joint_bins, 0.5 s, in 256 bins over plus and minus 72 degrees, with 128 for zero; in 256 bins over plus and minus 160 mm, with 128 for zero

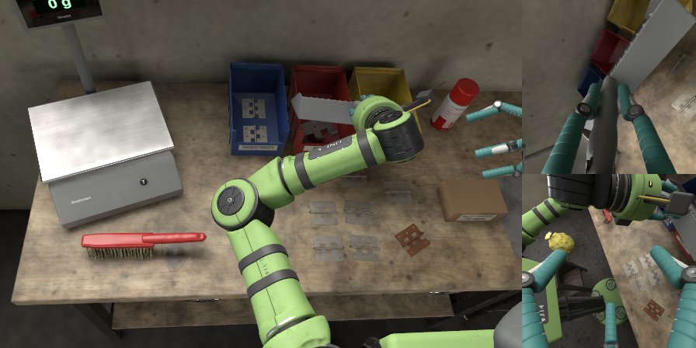R joints 82 41 -32 108 -64 89 -17, 404 -69 475, 6 80 -60, 99 0 11, 102. L joints 78 22 -55 110 40 -102 -153, 579 52 357, 75 -9 -65, -43 -82 -38, 26. Torso joints 842. Camera 36 366 1039, 49 -12 -86, -6 -99 11

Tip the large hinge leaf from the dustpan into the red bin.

128 128 128 128 128 128 128 255 124 135 120 143 118 132 139 0 128
